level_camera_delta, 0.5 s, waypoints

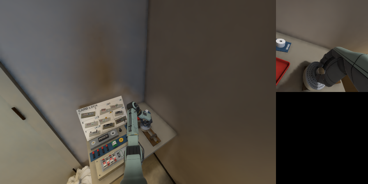R 74 743 594, 0 100 -1, 100 0 1, 24, tips 20 34 149, 31 76 150, 8 77 150, -13 49 76. Base. Camera 1711, 0 54 84, 100 0 0

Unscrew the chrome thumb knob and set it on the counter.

R500500498499418500485t500514496i498494498m500492497r500501494 B500500501
